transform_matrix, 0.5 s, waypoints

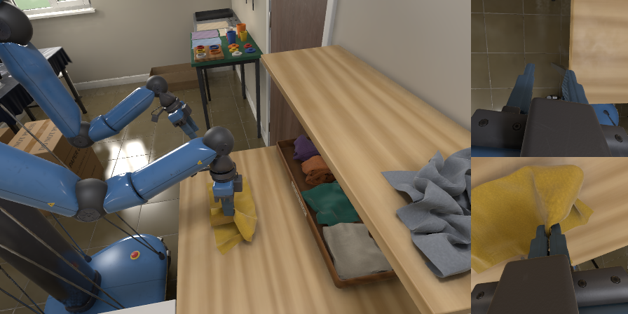R 589 -131 81, 0 -13 -99, -20 -97 12, 7. L 493 277 90, 41 -6 -91, -16 -99 0, 40. Base. Camera 590 -596 668, 5 76 -65, 99 -13 -8
right matrix: 0.980 -0.199 0.003 0.589 -0.198 -0.972 -0.125 -0.131 0.028 0.122 -0.992 0.081; gripper: 0.007
left matrix: 0.896 -0.159 0.415 0.493 -0.146 -0.987 -0.064 0.277 0.420 -0.003 -0.908 0.090; gripper: 0.040
base: 0.000 0.000 0.000

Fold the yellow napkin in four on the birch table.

right matrix: 0.980 -0.201 0.002 0.588 -0.199 -0.973 -0.117 -0.090 0.025 0.114 -0.993 0.092; gripper: 0.004
left matrix: 0.896 -0.159 0.414 0.493 -0.146 -0.987 -0.064 0.277 0.419 -0.003 -0.908 0.090
